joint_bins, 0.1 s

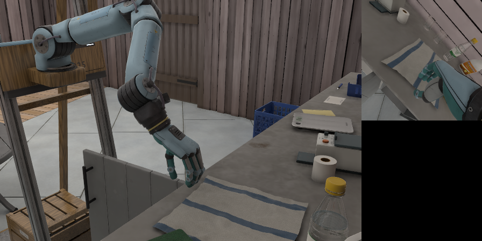R joints -13 71 -55 80 -76 -57 86, 935 -199 980, -1 1 -100, 95 32 -1, 35, tips 15 22 125, 21 72 125, 4 71 125, -12 72 122, -27 74 109. Torso joints 771. Camera 1456 -840 1430, -60 72 -34, 77 64 0

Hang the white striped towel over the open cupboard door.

127 130 127 124 126 134 140 93 128 128 128 128 128 128 128 128 128 128 128 128 128 128 128 128
